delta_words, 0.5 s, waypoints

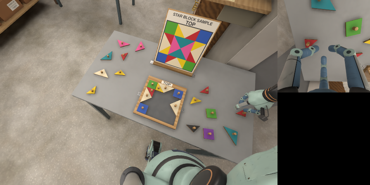R 542 630 189, -1 100 0, -66 0 75, 31, tips 0 -23 146, 20 12 146, -20 12 146. Base. Head 21 67. Camera 714, 0 92 39, 100 0 0

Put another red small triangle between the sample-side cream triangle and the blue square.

R right 59 down 24 near 15 cw 4 open 1t500500500i500501500m499500500
